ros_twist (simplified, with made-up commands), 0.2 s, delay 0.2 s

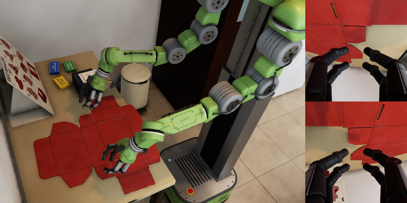R 664 -212 84, 56 16 -81, -4 98 17, 29, tips 18 -23 147, 18 23 147, -18 23 147, -18 -23 147. L 691 134 85, 53 -25 -81, 20 96 -18, 29, tips 18 23 147, 18 -23 146, -18 -23 146, -18 22 147. Base. Camera 937 717 1062, -40 -59 -70, -87 47 11

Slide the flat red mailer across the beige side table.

right_twist: {linear: {x: -0.006, y: 0.007, z: -0.081}, angular: {x: 0.00, y: 0.00, z: 0.00}}
right_gripper: {position: 0.029}
right_thumb: {thumb_x: 0.000, thumb_y: 0.000, thumb_z: 0.000}
right_index: {index_x: 0.000, index_y: 0.000, index_z: 0.000}
right_middle: {middle_x: 0.000, middle_y: 0.000, middle_z: 0.000}
right_ring: {ring_x: 0.000, ring_y: 0.000, ring_z: 0.000}
left_twist: {linear: {x: -0.003, y: 0.005, z: -0.081}, angular: {x: 0.00, y: 0.00, z: 0.00}}
left_gripper: {position: 0.030}
left_thumb: {thumb_x: 0.000, thumb_y: 0.000, thumb_z: 0.000}
left_index: {index_x: 0.000, index_y: 0.000, index_z: 0.000}
left_middle: {middle_x: 0.000, middle_y: 0.000, middle_z: 0.000}
left_ring: {ring_x: 0.000, ring_y: 0.000, ring_z: 0.000}
cmd_vel: {linear: {x: 0.000, y: 0.000}, angular: {z: 0.00}}
